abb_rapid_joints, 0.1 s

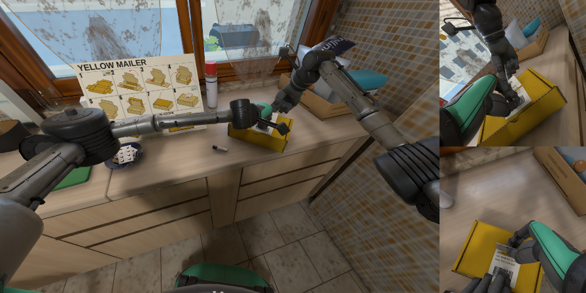R joints 76 23 -47 59 61 -87 61, 650 -129 93, -25 56 -79, 80 -34 -49, 0, tips 15 41 124, 23 52 126, 6 53 126, -10 43 56, -22 42 51. L joints 84 21 -88 94 28 -51 64, 580 -103 77, 34 -19 -92, -81 45 -38, 0, tips 15 -44 123, 24 -51 125, 6 -51 125, -10 -41 60, -21 -40 54. Torso joints 265. Base. Head 6 40. Camera 126 10 421, 69 8 -72, 11 -99 -1
T_ROB_R: MoveAbsJ [75.8,22.9,-46.6,58.7,60.8,-87.2,60.6], vmax, fine, tool0;
T_ROB_R: g_MoveTo 0.0;
T_ROB_R: Set_thumb [14.6,41.0,124.1];
T_ROB_R: Set_index [23.4,51.7,125.6];
T_ROB_R: Set_middle [6.0,52.6,125.8];
T_ROB_R: Set_ring [-10.4,43.2,55.8];
T_ROB_R: Set_little [-22.0,42.0,51.3];
T_ROB_L: MoveAbsJ [84.1,20.9,-87.7,94.3,28.5,-51.2,63.6], vmax, fine, tool0;
T_ROB_L: g_MoveTo 0.0;
T_ROB_L: Set_thumb [15.2,-44.4,122.9];
T_ROB_L: Set_index [24.0,-50.8,125.4];
T_ROB_L: Set_middle [6.1,-50.8,124.9];
T_ROB_L: Set_ring [-9.9,-41.4,59.7];
T_ROB_L: Set_little [-21.5,-40.2,54.3];
Set_torso [265.3];
Set_base [0.0,0.0,0.0];
Set_head [6.1,40.0];

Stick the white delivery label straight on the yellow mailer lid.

T_ROB_R: MoveAbsJ [76.0,22.9,-46.6,58.8,60.8,-87.4,60.8], vmax, fine, tool0;
T_ROB_R: Set_thumb [16.9,52.5,120.1];
T_ROB_R: Set_index [22.3,47.4,124.1];
T_ROB_R: Set_middle [6.1,46.8,122.1];
T_ROB_R: Set_ring [-10.6,43.5,55.5];
T_ROB_R: Set_little [-21.6,41.9,51.3];
T_ROB_L: MoveAbsJ [84.8,19.4,-87.3,91.2,30.0,-50.3,62.0], vmax, fine, tool0;
T_ROB_L: g_MoveTo 0.6;
T_ROB_L: Set_thumb [15.8,-51.8,119.9];
T_ROB_L: Set_index [22.2,-45.0,123.2];
T_ROB_L: Set_middle [5.5,-46.3,122.3];
T_ROB_L: Set_ring [-9.9,-42.2,57.3];
T_ROB_L: Set_little [-21.4,-41.0,52.7];
Set_base [0.2,-0.1,0.0];
